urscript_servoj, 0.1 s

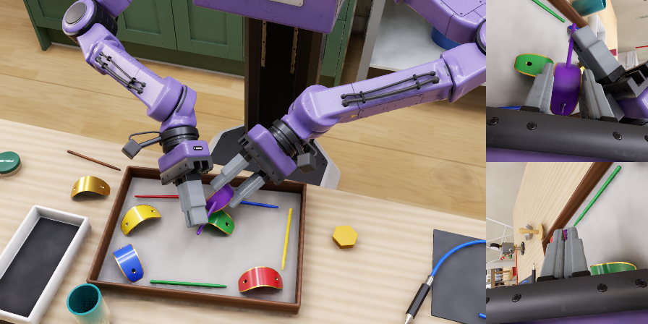R joints 60 19 110 88 11 49 88, 649 75 84, 73 52 -45, -2 -64 -77, 5. L joints 79 59 82 118 8 33 118, 578 100 82, 75 -52 -42, -2 -64 76, 34. Torso joints 650. Camera 1045 309 768, -60 -23 -77, -35 94 0
servoj([1.0427, 0.3396, 1.9112, 1.5424, 0.1998, 0.8554, 1.5406]) # right
rq_move(243) # right
servoj([1.3783, 1.0247, 1.4321, 2.0628, 0.1413, 0.5682, 2.0567]) # left
rq_move(162) # left
set_torso([0.650])

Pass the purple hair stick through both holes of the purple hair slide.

servoj([1.0325, 0.3543, 1.9076, 1.5853, 0.1722, 0.8801, 1.5563]) # right
rq_move(255) # right
rq_move(188) # left
